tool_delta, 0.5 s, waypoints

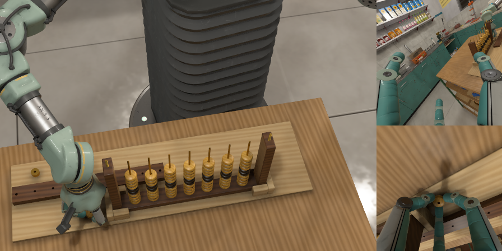R -220 1169 500, 0 100 0, -65 0 76, 21, tips 0 -19 146, 16 9 146, -16 9 146. L 509 873 779, -49 7 -87, -87 4 49, 142, tips 0 82 147, 71 -41 147, -71 -41 147. Camera 2013, 0 85 53, 100 0 0

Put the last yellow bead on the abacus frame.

R500501486500500500485t500505499i494497498m506497498 L500500500
